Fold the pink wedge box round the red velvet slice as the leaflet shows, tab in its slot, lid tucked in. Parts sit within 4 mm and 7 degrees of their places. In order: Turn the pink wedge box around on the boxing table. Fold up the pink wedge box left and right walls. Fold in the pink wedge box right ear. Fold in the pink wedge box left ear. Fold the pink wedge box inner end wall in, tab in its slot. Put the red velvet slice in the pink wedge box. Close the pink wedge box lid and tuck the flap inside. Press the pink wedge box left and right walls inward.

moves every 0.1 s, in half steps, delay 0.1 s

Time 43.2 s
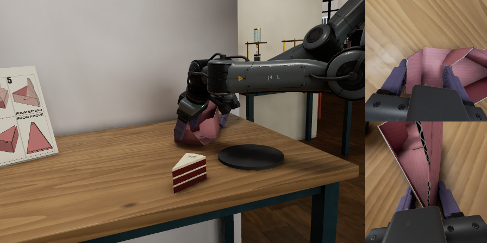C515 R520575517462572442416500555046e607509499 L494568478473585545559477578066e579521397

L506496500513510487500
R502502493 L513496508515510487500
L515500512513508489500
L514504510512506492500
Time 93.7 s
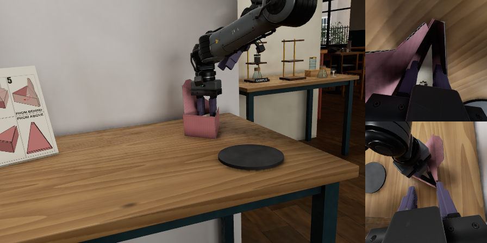C515 R532526527446577465455509589039e634450523 L514567507500600500587500451031e559484435

hold
R527492537500508500500 L500500500500500500508
R552484575497518499500
R569484593497522499500
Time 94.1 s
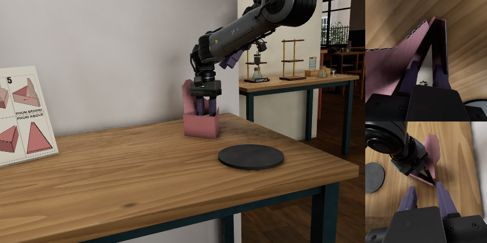C515 R535524532445577467459509591039e637451526 L513567507500600500587500451031e558484435

R559482582498520501500
R535490549
L497496499
R498500501500500500500 L497480497
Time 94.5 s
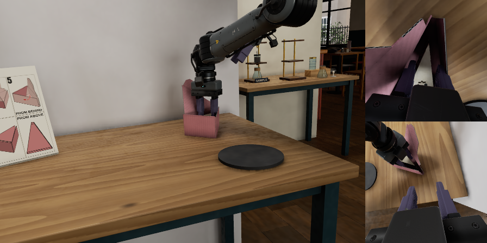C515 R546521546442577473469510595039e652455535 L514567508500600500587500451039e558484435

L499462496
L500442494501498497500
L501428496503494495500
L520434521505484490500
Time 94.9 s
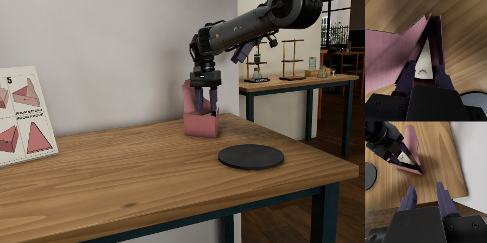C515 R546522546442577473469510595039e652455535 L513557507501600501588500452039e561485434

L543448553509476482500
L553454571510474480500
R500500500 L549458566510476480500
L530474539506486487500
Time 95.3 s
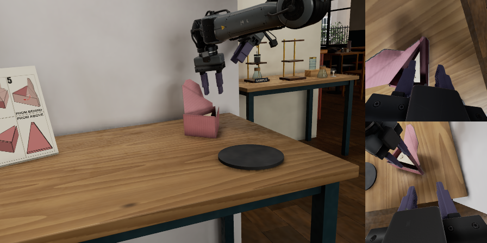C515 R546521546442577473469510595039e652455535 L522545518513599509594491467039e568485441

L510492511
hold
hold
hold
hold
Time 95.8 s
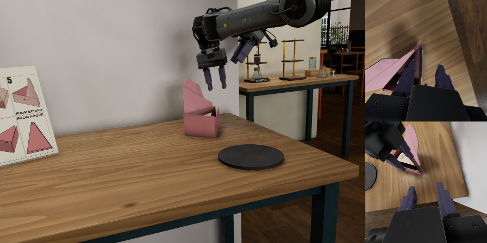C515 R546522546442577473469510595039e652455535 L525543521516598511595488471039e571483445

hold
R501500502
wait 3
B500500503
B499500513
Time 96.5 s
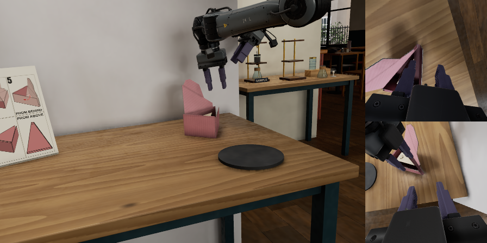C515 R546522546442577473469510595039e652455535 L525543521516598511595488471039e571483445

B499501527
B498501541
B497501553
B497502562
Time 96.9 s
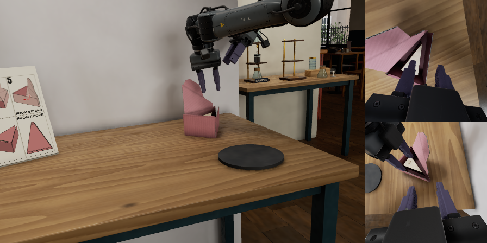C515 R535521535445577467460510591039e644455534 L517543508515598513597488480039e570483438

B497502568
B497502571
B496502572
B496502570
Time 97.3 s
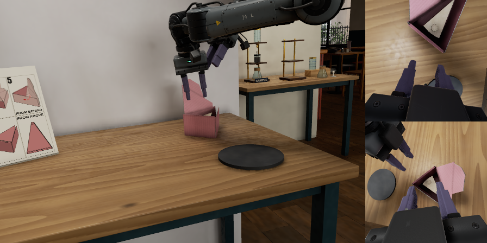C515 R516521508453577456442510581039e623455530 L503543478512598516599488501039e570483421

R502500499 B497501564
B498501556
B498501545
B498501532
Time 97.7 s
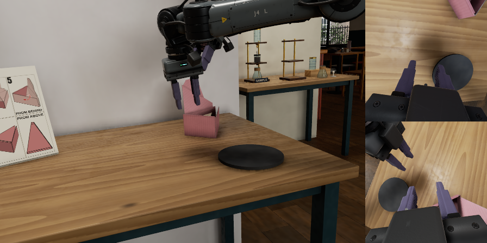C515 R505522483461577449429510570039e604455522 L498543451509598517598488518039e574483405

B499500519
hold
hold
hold
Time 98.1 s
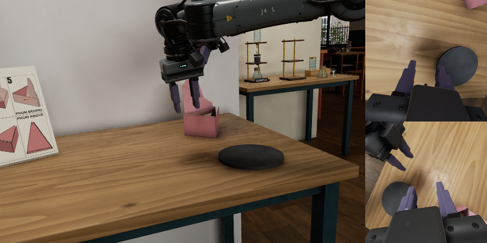C515 R501522474465577447425510565039e598455519 L497543441508598518596488524039e576483400

hold
hold
hold
hold
R500508500e500508500 L500508500e500508500
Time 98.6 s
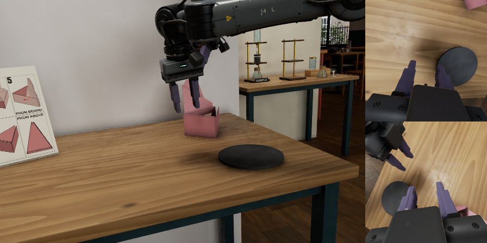C515 R502521474464577447425510565039e598455519 L497543441508598518596488524039e575483400

R500522500e500522500 L500522500e500522500
R502538499e500536500 L502538499e500536500
R500548500e499542498 L502548499e499542498
R500552500e499544496 L500552500e499542498
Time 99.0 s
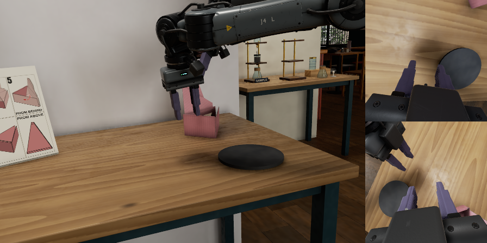C515 R502528474464577447425510565039e598460519 L497549441508598518596488524039e575488400

R500546500e499542498 L498546501e499540498
R500540500e500540500 L500540500e500540500
R500538500e500540500 L500538500e500540500
R500532500e501540504 L500532500e501540502
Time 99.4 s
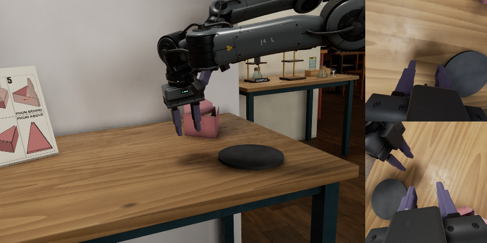C515 R502538474464577447425510565039e598469518 L497559441508598518596488524039e575497399

R500520500e502532506 L500520500e501534504
hold
hold
hold
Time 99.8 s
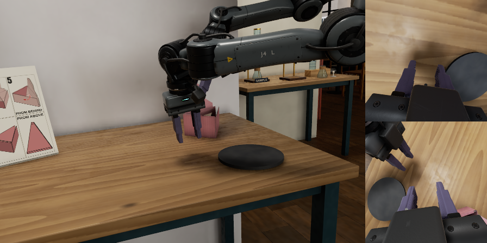C515 R502541474464577447425510565039e598475519 L497563441508598518596488524039e575503400

hold
hold
hold
Le490496495
Le482492491
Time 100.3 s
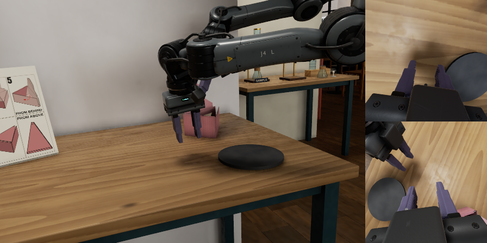C515 R502541474464577447425510565039e598475519 L497563442508598518596488524039e575503400

Le478490490
Le476490491
L500500500e473488490
Le473486488
